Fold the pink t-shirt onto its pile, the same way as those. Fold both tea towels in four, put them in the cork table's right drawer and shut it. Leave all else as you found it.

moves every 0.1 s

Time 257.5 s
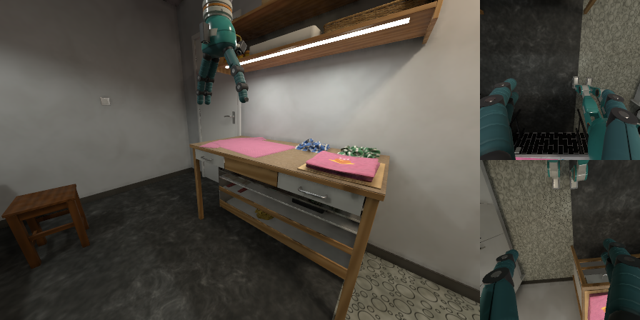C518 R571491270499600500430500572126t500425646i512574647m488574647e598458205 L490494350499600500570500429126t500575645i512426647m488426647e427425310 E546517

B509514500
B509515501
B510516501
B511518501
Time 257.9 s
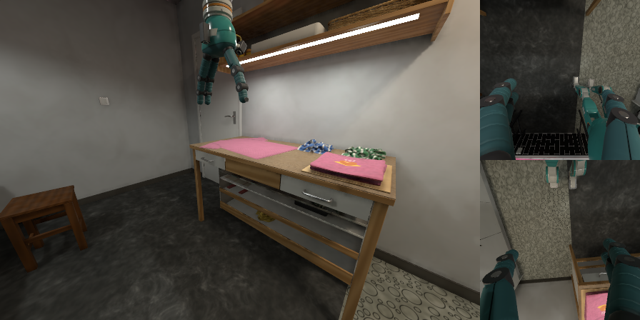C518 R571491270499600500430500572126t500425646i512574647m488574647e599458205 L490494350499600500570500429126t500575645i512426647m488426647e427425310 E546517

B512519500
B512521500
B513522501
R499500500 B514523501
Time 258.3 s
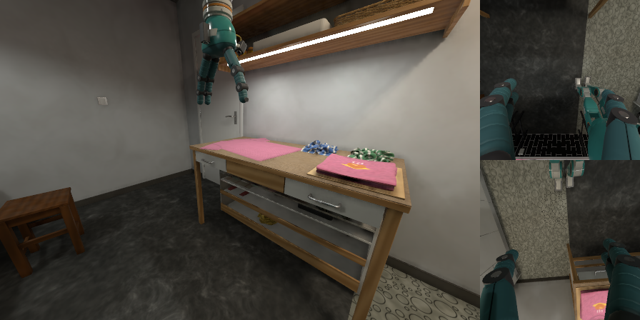C518 R571491270499600500430500572126t500425646i512574647m488574647e599458204 L490494350499600500570500429126t500575645i512426647m488426647e427425309 E546517

B515524501
B516525501
B517527501
B517528501
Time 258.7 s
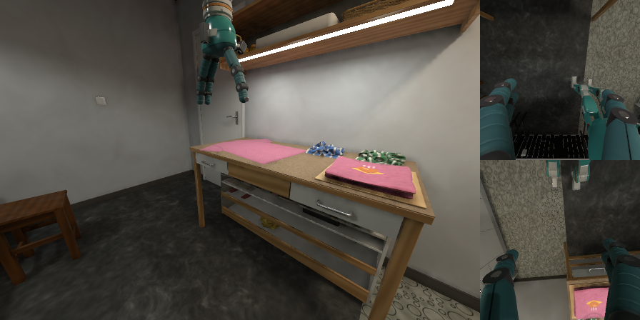C518 R571491270499600500430500572126t500425646i512574647m488574647e599458204 L490494350499600500570500429126t500575645i512426647m488426647e427425309 E546517

B517529501
B518530501
B519531501
B520532501
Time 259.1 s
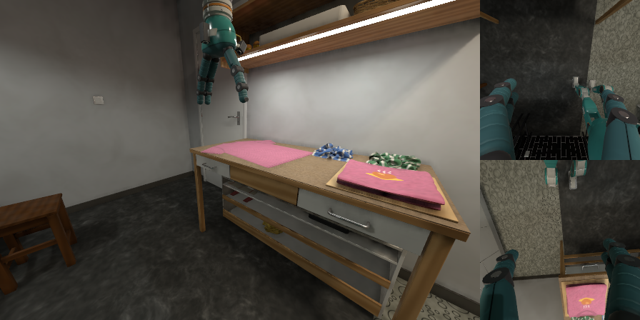C518 R571491270499600500430500572126t500425646i512574647m488574647e599458204 L490494350499600500570500429126t500575645i512426647m488426647e427425309 E546517

B520533501
B520533501
B521534501
B522535502
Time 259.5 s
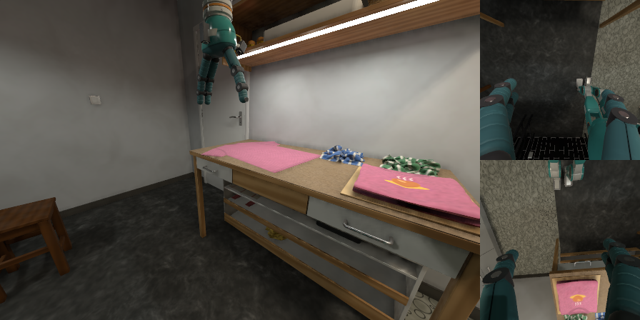C518 R571491270499600500430500572126t500425646i512574647m488574647e599458204 L490494350499600500570500429126t500575645i512426647m488426647e427425309 E546517

B522536502
B522537501
B523537501
B523538501
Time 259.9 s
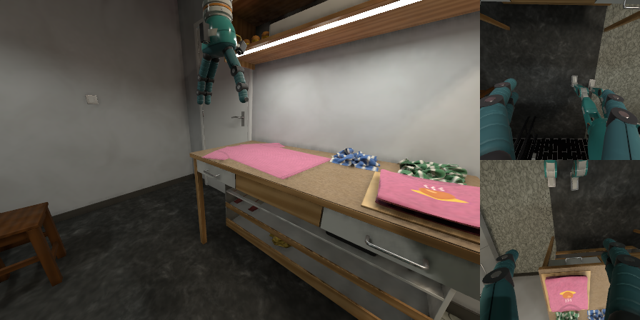C518 R571491270499600500430500572126t500425646i512574647m488574647e599458203 L490494350499600500570500429126t500575645i512426647m488426647e428425308 E546517

B524538501
B524539502
B524539502
B524540501
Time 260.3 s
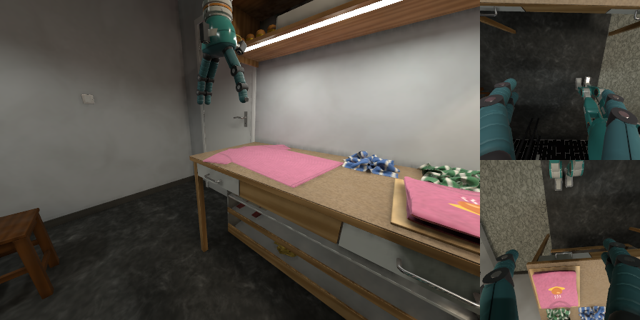C518 R571491270499600500430500572126t500425646i512574647m488574647e599458203 L490494350499600500570500429126t500575645i512426647m488426647e427425308 E546517

B524540501
B524540502
B525540502
B525540501
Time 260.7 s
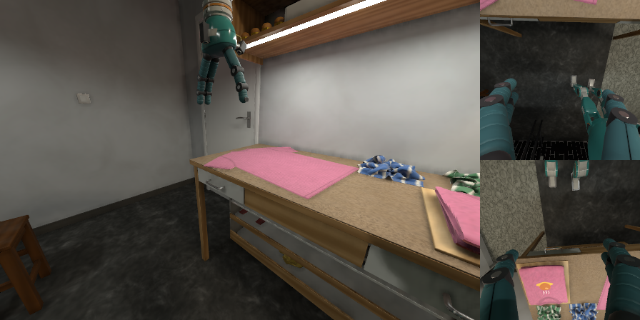C518 R571491270499600500430500572126t500425646i512574647m488574647e599458203 L490494350499600500570500429126t500575645i512426647m488426647e427425308 E546517

B525541501
B525541501
B525541502
B525540502
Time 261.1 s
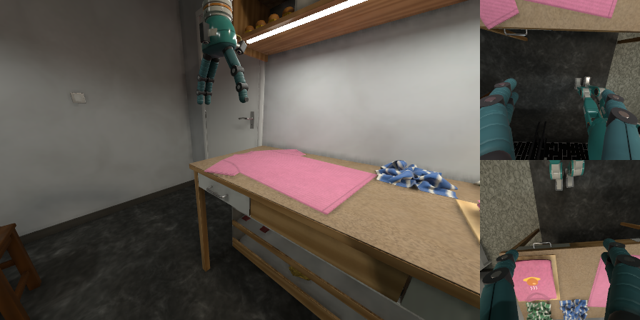C518 R571491270499600500430500572126t500425646i512574647m488574647e598458206 L490494350499600500570500429126t500575645i512426647m488426647e427425311 E546517

B524540501
B524540501
B524540501
B525540502
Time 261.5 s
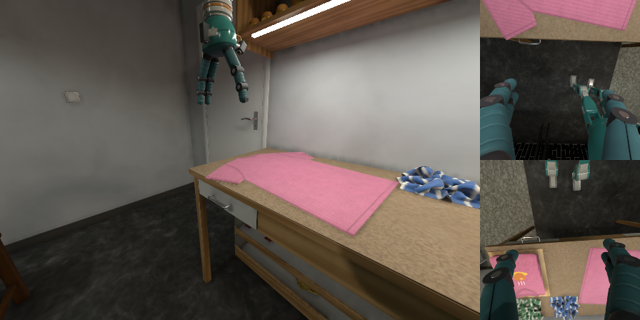C518 R571491270499600500430500572126t500425646i512574647m488574647e599458203 L490494350499600500570500429126t500575645i512426647m488426647e427425308 E546517

B524539502
B524539501
B524538501
B523538501
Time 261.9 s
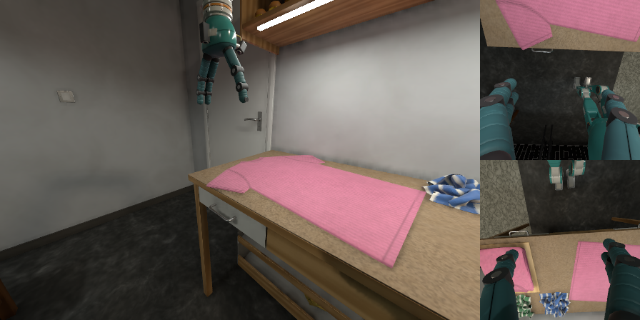C518 R571491270499600500430500572126t500425646i512574647m488574647e599458203 L490494350499600500570500429126t500575645i512426647m488426647e427425308 E546517

B522537502
B522537501
B522536501
B522535501
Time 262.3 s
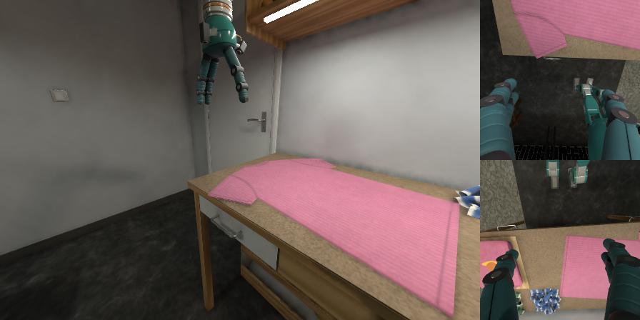C518 R571491270499600500430500572126t500425646i512574647m488574647e599458203 L490494350499600500570500429126t500575645i512426647m488426647e427425308 E546517

B521534502
B521534501
B520533501
B519532501
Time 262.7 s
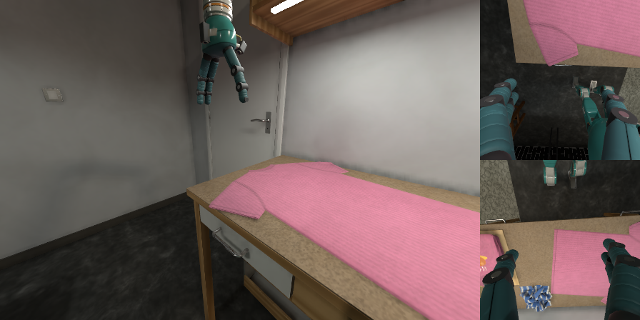C518 R571491270499600500430500572126t500425646i512574647m488574647e599458203 L490494350499600500570500429126t500575645i512426647m488426647e427425309 E546517

B519531501
B519530501
B518529501
B517528501
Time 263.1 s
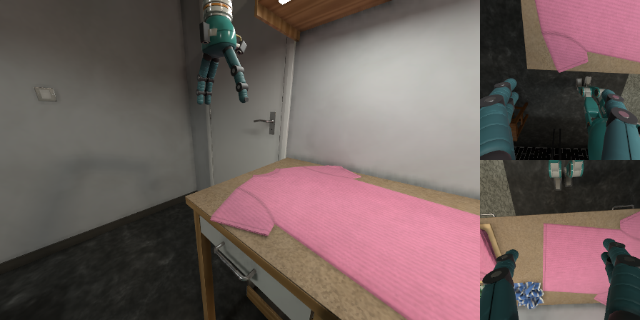C518 R571491270499600500430500572126t500425646i512574647m488574647e599458204 L490494350499600500570500429126t500575645i512426647m488426647e427425309 E546517

B516526501
B515525501
B515524501
B514523501
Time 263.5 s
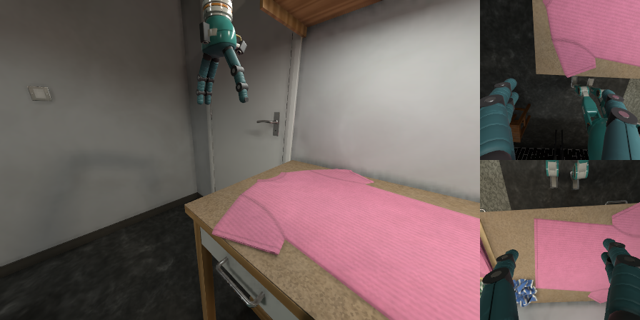C518 R571491270499600500430500572126t500425646i512574647m488574647e599458204 L490494350499600500570500429126t500575645i512426647m488426647e427425309 E546517

B514522501
B513521501
B512520501
B511518500
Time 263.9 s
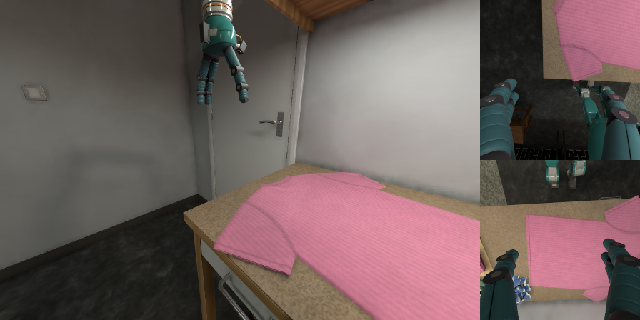C518 R571491270499600500430500572126t500425646i512574647m488574647e599458204 L490494350499600500570500429126t500575645i512426647m488426647e427425309 E546517

B510516500
B509515501
B508514501
B508513500
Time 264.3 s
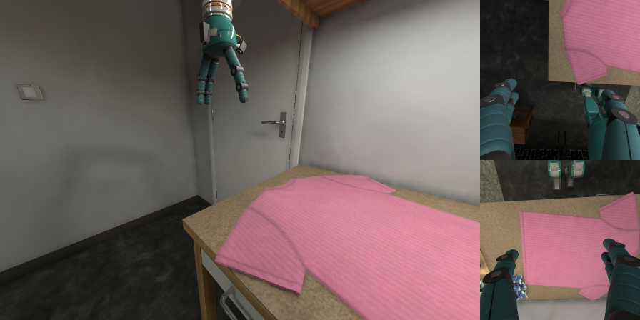C518 R571491270499600500430500572126t500425646i512574647m488574647e599458205 L490494350499600500570500429126t500575645i512426647m488426647e427425310 E546517

B507511500
B506509500
B505508501
B504507501
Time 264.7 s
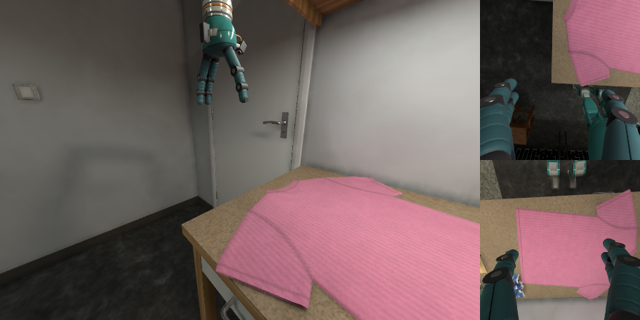C518 R571491270499600500430500572126t500425646i512574647m488574647e598458205 L490494350499600500570500429126t500575645i512426647m488426647e427425310 E546517

B503505500
B502503500
B501502500
hold
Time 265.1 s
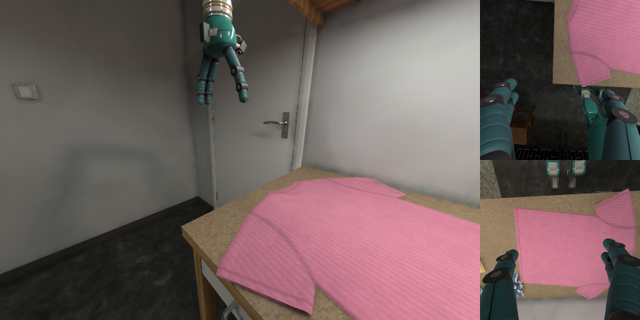C518 R571491270499600500430500572126t500425646i512574647m488574647e598458206 L490494350499600500570500429126t500575645i512426647m488426647e427425311 E546517

hold
hold
E488504
E462512
E428522
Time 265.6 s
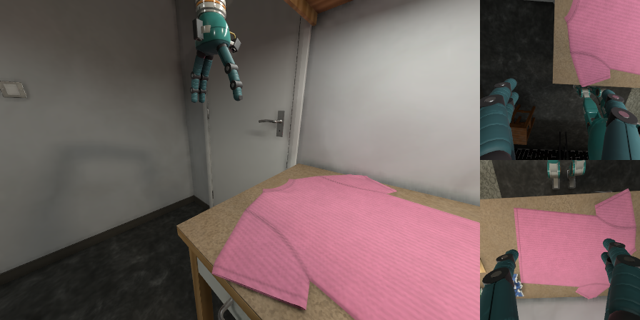C519 R569491274499600500427500568126t500425646i512574647m488574647e599458211 L483494349499600500574500432126t500575645i512426647m488426647e422425307 E543518

E398532
E379537
E377538
E392534
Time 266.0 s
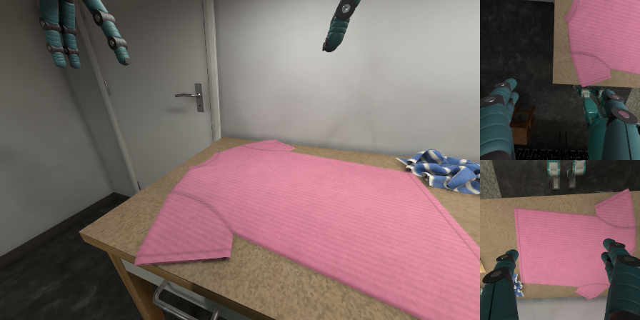C527 R539487300500600499404500527126t500425646i512574647m488574647e595454258 L429490327500600499596500474126t500575645i512426647m488426647e394421262 E516527

E422524
hold
hold
hold
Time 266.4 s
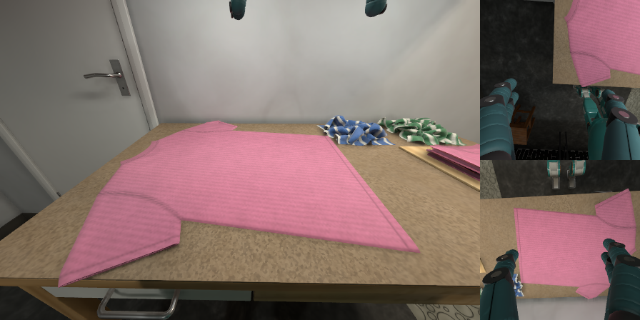C532 R519485307500600499400500500126t500425646i512574647m488574647e584452282 L405488305500600499600500500126t500575645i512426647m488426647e389419233 E500531

hold
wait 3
E493500
E472497
E439492
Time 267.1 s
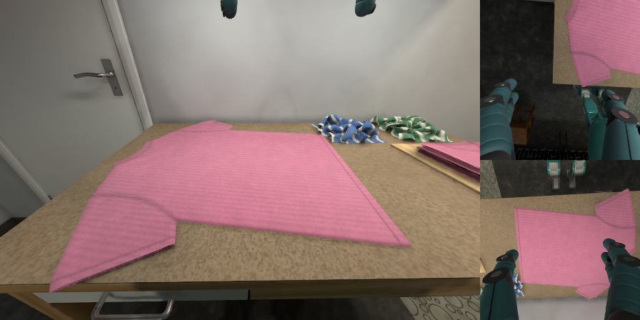C532 R515485308500600499400500496126t500425646i512574647m488574647e581452285 L402488301500600499600500504126t500575645i512426647m488426647e389419228 E498531

E407488
E385485
E380484
E393486
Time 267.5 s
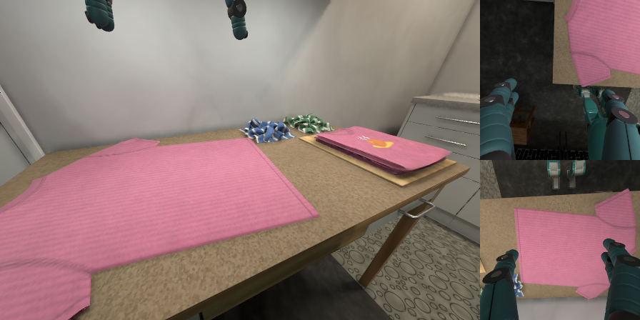C528 R479487306500600499411500454126t500425646i512574647m488574647e549453314 L379489250500600499588500547126t500575645i512426647m488426647e399421179 E472528

E423490
hold
hold
hold
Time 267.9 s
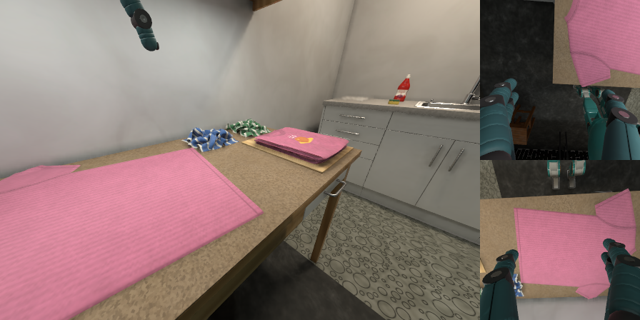C526 R459488297500600499426500432126t500425646i512574647m488574647e524454323 L377490218500600499573500568126t500575645i512426647m488426647e415422154 E457526

hold
hold
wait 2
E506502
E528511
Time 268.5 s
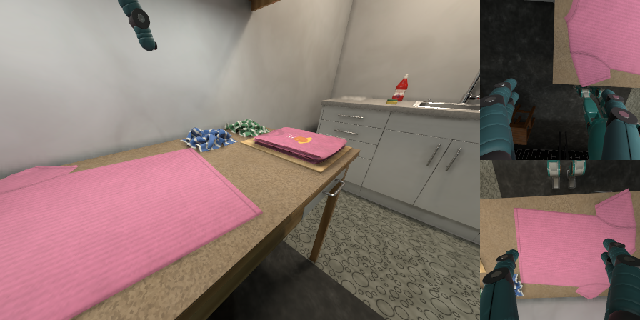C527 R460488297500600499426500433126t500425646i512574647m488574647e525454322 L377490219500600499574500567126t500575645i512426647m488426647e414421155 E458526

E561524
E593537
E615546
E619548
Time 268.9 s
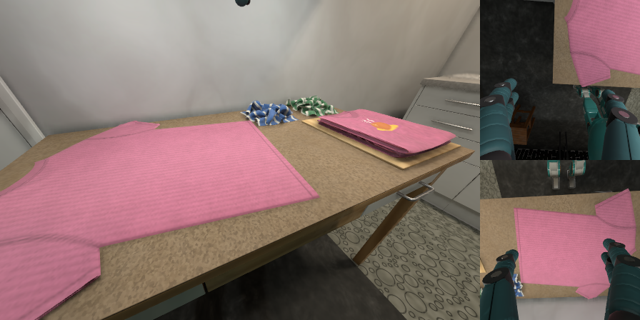C536 R490484309500600499406500467126t500425646i512574647m488574647e561450307 L384486268500600499594500534126t500575645i512426647m488426647e393418195 E481535

E607543
E578531
hold
hold
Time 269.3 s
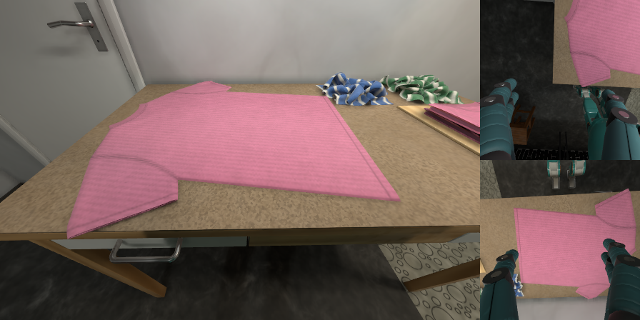C543 R517481309500600499400500499126t500425646i512574647m488574647e583448285 L404484305500600499600500501126t500575645i512426647m488426647e389415233 E499543

hold
hold
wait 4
L498500499500499500500
L493499497500496501500
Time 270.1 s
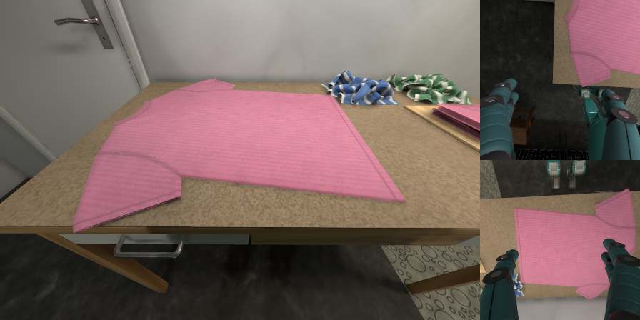C543 R518481309500600499400500500126t500425646i512574647m488574647e584447284 L404483306500600499600500501126t500575645i512426647m488426647e389415234 E500543

L488499495501493501500
L484499492501490501500
L480500490501487501500
L477502487501484501500e489503484
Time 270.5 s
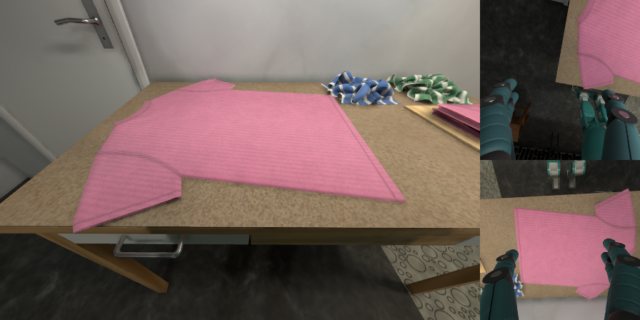C543 R518481309500600499400500500126t500425646i512574647m488574647e584448284 L397483303498600501599502516126t500575645i512426647m488426647e385416229 E500543

L475504485501482501500e488504482
L474506484501481501500e485508480
L474510482501479500500e483512480
L477514481501477499500e482515480
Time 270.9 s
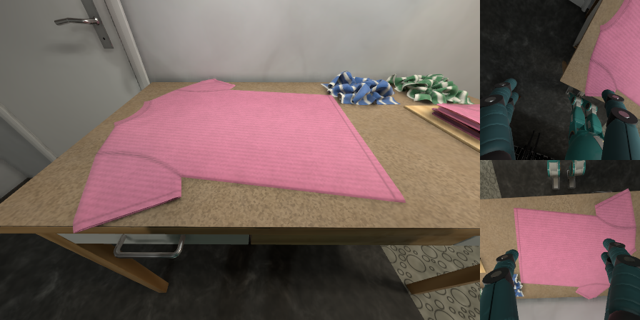C543 R518481309500600499400500500126t500425646i512574647m488574647e584448284 L386486296497600502590502544126t500575645i512426647m488426647e378420221 E500543

L480519481500477499500e482519482
L484524482499477498500e483522486
L491529484498477497500
L498531487498478497500
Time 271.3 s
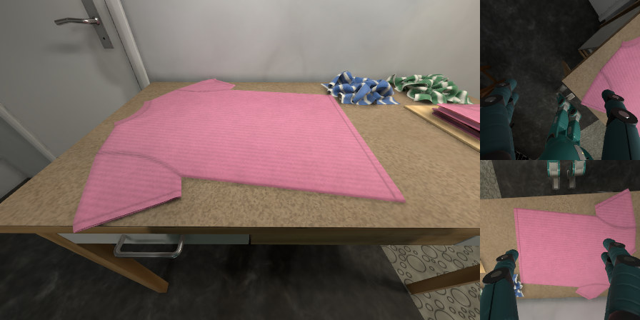C543 R518481309500600499400500500126t500425646i512574647m488574647e584448284 L379494289499600501572500570126t500575645i512426647m488426647e370429214 E500543

L505534489498479496500e484533495
L513536492497480496500e483538500
L521536496497482497500e487536506
L529535501497484497500e491534514
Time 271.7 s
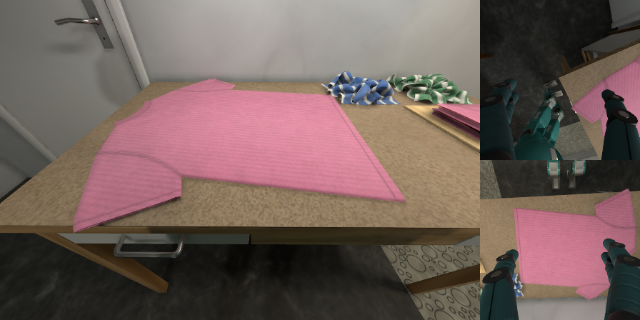C543 R518481309500600499400500500126t500425646i512574647m488574647e584448284 L383510284505600498547500588126t500575645i512426647m488426647e364445214 E500543

L535531503497486497500e494533518
Re500501500 L540529504497488498500e497533522
L543526505498490499500e501528525
L544520506499492500500e504523527
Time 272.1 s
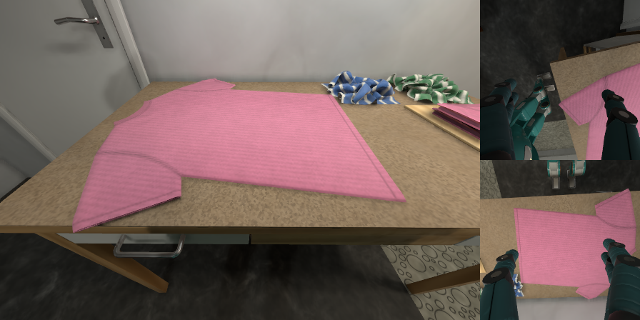C543 R518480309500600500400500500126t500425646i512574647m488574647e584447284 L402524286509599495526503596126t500575645i512426647m488426647e363458223 E500543

L546519505499494501500e507522531
L545514505499495502500e509517532
L542509504500496502500e511512530
L540508501501497502500e512510528
